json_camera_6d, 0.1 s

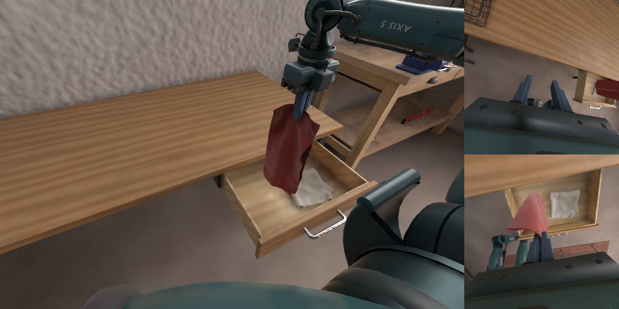R 165 -101 496, 0 73 68, 88 -33 35, 3. L -419 67 193, -3 27 96, 87 -46 16, 38. Base. Head -29 43. Camera 1303, 0 -73 -68
{"right": {"position": [0.165, -0.101, 0.496], "rotation": [-0.481, -0.598, 0.641, 0.877, -0.326, 0.353], "gripper": 0.003}, "left": {"position": [-0.419, 0.067, 0.193], "rotation": [-0.484, -0.847, 0.221, 0.875, -0.459, 0.156], "gripper": 0.038}, "base": [0.000, 0.000, 0.000], "head": [-0.499, 0.749]}

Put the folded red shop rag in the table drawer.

{"right": {"position": [0.177, -0.089, 0.516], "rotation": [-0.467, -0.606, 0.644, 0.884, -0.318, 0.342], "gripper": 0.000}, "left": {"position": [-0.419, 0.067, 0.193], "rotation": [-0.483, -0.847, 0.221, 0.875, -0.458, 0.156], "gripper": 0.038}, "base": [0.000, 0.000, 0.000], "head": [-0.499, 0.749]}
